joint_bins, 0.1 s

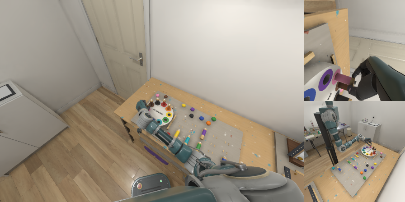R joints 13 13 -39 101 -30 -58 -13, 573 -62 103, 58 -59 -56, 72 70 1, 12, tips 15 28 125, 15 64 125, 7 45 62, -10 42 56, -22 42 51. Torso joints 860. Base. Camera 127 -16 715, 62 -12 -78, -19 -98 0

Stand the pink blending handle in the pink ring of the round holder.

132 132 137 139 157 114 120 64 128 124 128 128 132 128 128 127 131 128 128 130 128 128 129 128 128 128 128
